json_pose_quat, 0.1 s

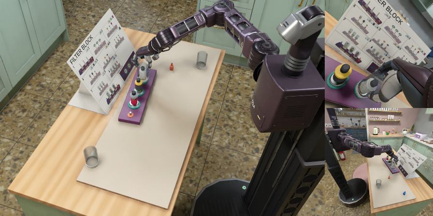R 457 -460 121, 0 0 -100, 85 -53 0, 43, tips 13 10 104, 20 67 105, 5 66 105, -9 36 47, -18 35 42. Base. Camera 562 749 1168, -11 -67 -74, -99 13 4
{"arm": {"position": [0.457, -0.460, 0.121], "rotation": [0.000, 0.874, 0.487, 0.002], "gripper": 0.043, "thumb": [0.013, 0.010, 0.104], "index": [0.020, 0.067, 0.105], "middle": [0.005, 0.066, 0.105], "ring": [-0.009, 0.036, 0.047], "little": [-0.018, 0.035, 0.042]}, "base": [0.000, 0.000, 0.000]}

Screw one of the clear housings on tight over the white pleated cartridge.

{"arm": {"position": [0.458, -0.460, 0.120], "rotation": [0.002, 0.876, 0.482, 0.001], "gripper": 0.028, "thumb": [0.014, 0.022, 0.103], "index": [0.019, 0.062, 0.105], "middle": [0.005, 0.061, 0.104]}}
